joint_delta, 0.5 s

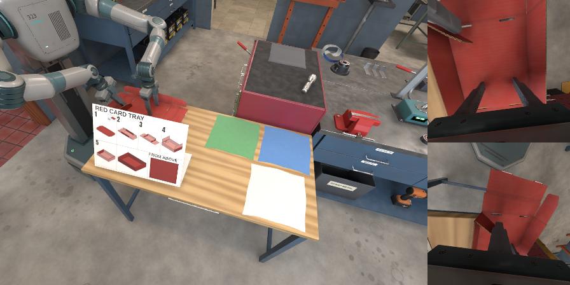R joints 88 28 -116 128 -130 55 -79, 471 -12 851, 20 35 -91, -26 92 30, 0. L joints 76 23 -94 93 76 -81 81, 603 77 815, 0 0 -100, -18 98 0, 80. Torso joints 725. Base. Camera 1264 -616 1650, -21 59 -78, 90 43 8

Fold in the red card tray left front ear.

R500506495492485489495501 L495499498495497505502500 B500500500
